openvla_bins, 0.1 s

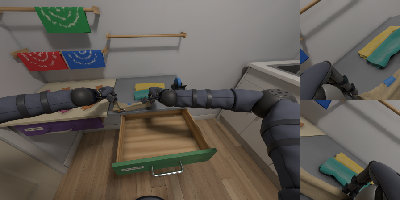R 4 -2 623, -19 48 85, -25 -87 44, 1, tips 15 34 125, 24 51 126, 6 48 125, -10 41 60, -21 40 55. L -209 1 593, 12 51 85, -12 86 -50, 0, tips 15 -39 125, 22 -51 126, 4 -51 125, -13 -60 121, -28 -49 109. Base. Head 0 39. Camera 1257, 0 -78 -63

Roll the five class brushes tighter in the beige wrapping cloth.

128 127 131 124 128 128 0 128 128 128 128 128 128 128 128 128 128 128 128 128 128 128 128 128 130 127 128 128 0 128 128 128 128 128 128 128 128 128 128 128 128 128 128 128 128 128 128 128 128
